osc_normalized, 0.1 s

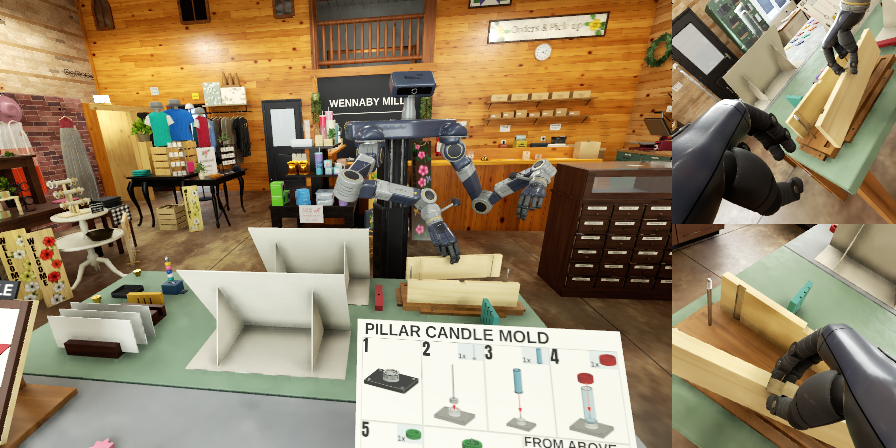R 480 -61 976, 7 27 -96, 97 -25 0, 11, tips 15 33 125, 23 60 126, 6 60 126, -10 43 56, -22 42 51. L 461 262 1090, 17 -29 -94, -48 81 -34, 26, tips 15 -26 124, 24 -67 125, 6 -67 126, -10 -40 66, -21 -39 59. Base. Camera 1339 -761 1446, -91 28 -30, 31 95 -3

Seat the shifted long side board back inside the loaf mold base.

[0.028, -0.017, -0.015, 0.000, -0.001, -0.069, 1.00, 0.000, 0.000, 0.000, 0.000, 0.000, 0.000, 0.000, 0.000, 0.000, 0.000, 0.000, 0.000, 0.000, 0.000, 0.000, 0.000, 0.000, 0.000, 0.000, 0.000, 0.000, 0.46, 0.000, 0.000, 0.000, 0.000, 0.000, 0.000, 0.000, 0.000, 0.000, 0.000, 0.000, 0.000, 0.000, 0.000, 0.000, 0.000, 0.000, 0.000]
